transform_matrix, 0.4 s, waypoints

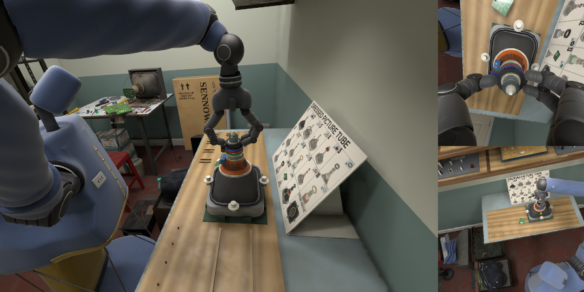R 668 -235 221, 0 0 -100, 99 -16 0, 49, tips 0 -38 160, 15 33 160, -15 34 160. Base. Camera 546 -787 522, 12 87 -48, 98 -18 -8
matrix: 0.164 0.986 0.000 0.668 0.986 -0.164 0.002 -0.235 0.002 0.000 -1.000 0.221; gripper: 0.049; thumb: 0.000 -0.038 0.160; index: 0.015 0.033 0.160; middle: -0.015 0.034 0.160
base: 0.000 0.000 0.000

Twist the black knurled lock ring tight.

matrix: -0.175 0.985 -0.003 0.667 0.985 0.175 0.003 -0.235 0.003 -0.002 -1.000 0.224; thumb: 0.000 -0.037 0.159; index: 0.015 0.035 0.160
